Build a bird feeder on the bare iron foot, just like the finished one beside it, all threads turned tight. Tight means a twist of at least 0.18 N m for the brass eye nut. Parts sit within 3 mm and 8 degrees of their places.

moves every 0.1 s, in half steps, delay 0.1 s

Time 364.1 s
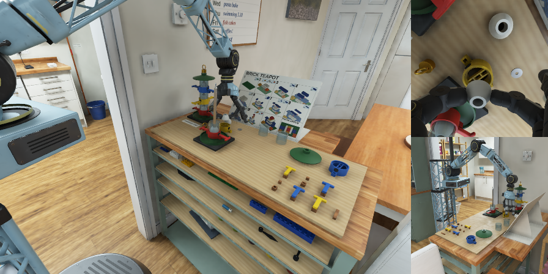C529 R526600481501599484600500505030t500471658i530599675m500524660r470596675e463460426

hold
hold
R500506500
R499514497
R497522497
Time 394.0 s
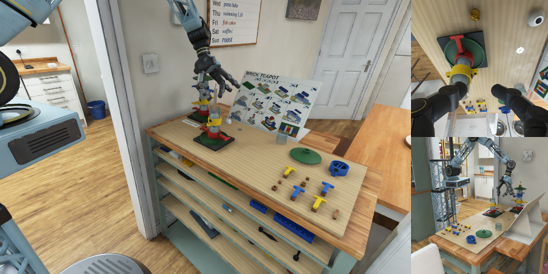C529 R511567474524590464585498552034t500470676i530622660m500528678r470625657e442435422

R580502450501526498500t500501501m500500501r500500499e546526486
R584510434499522497500t500505499i500503497m500494499r500499500
R586514429496520499500t500515495i500499500m500478492r500497503
R586514429496520499500t500502499i500504497m500498499r500501500
R584516430496520499500t500497501i500503497m500507502r500502499
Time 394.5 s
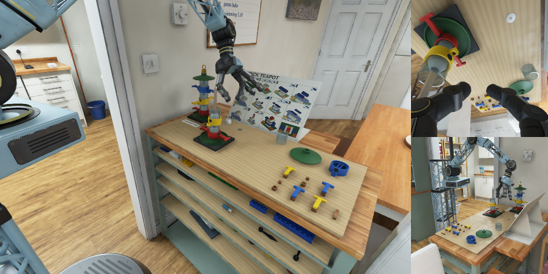C529 R534567460515590459596498529010t500479674i530618663m500513674r470622659e456445418

R584514428497520497500i500506494
R584514428497520497500e551540479
R582516429497520497500i500505496m500502501e553544476
R576520427499522497500
R563528422503528499500
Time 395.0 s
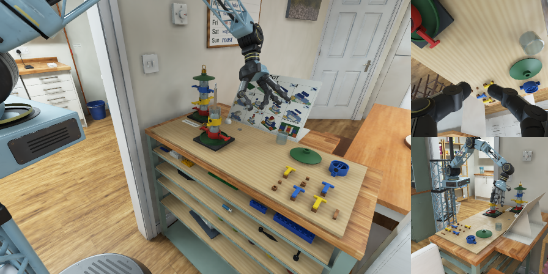C529 R556571442508589454599497510026t500474675i530620661m500524678r470625657e469455413

R552532417507534498500i500504496
R541542409510540496500
R529550404513546494500
R522554406516548493500i500504496
R520554405516548491500i500503497
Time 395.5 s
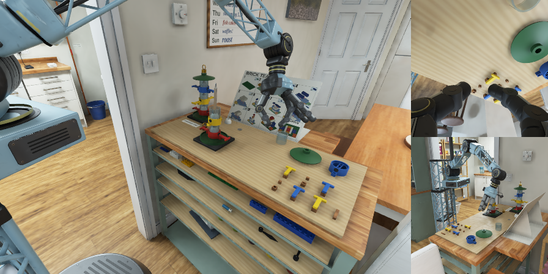C529 R567582419495592461597495475027t500474675i530621660m500524678r470625657e480462401

R519554404517546490500
R518552406515546489500e527502431
R517548414513542490500
R516542427510536491500i500503497
R512530449507526492500
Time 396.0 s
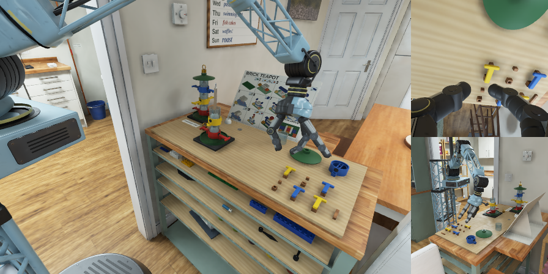C529 R571594398490596475580493441027t500474675i530620661m500524678r470625657e486463388

R505516470505516493500
R501508486501508496500i500503497
R500502496
Ri500503497
Ri500506494
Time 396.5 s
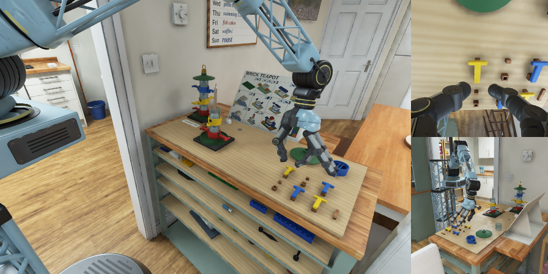C529 R573599391491598480571492430027t500474675i530618663m500524678r470625657e487464384

hold
hold
R499504502
R499510502
R499520502
R497526501
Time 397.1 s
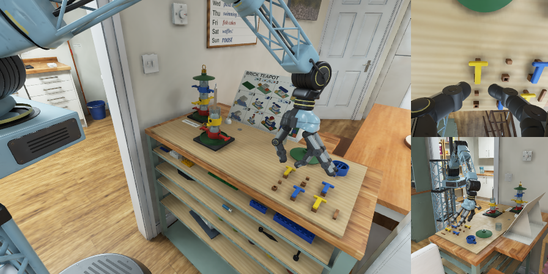C529 R573600391491598480571492430027t500474675i530619662m500524678r470625657e487465384

R497532501
R497532501
R500528500
R500522500
R500516500
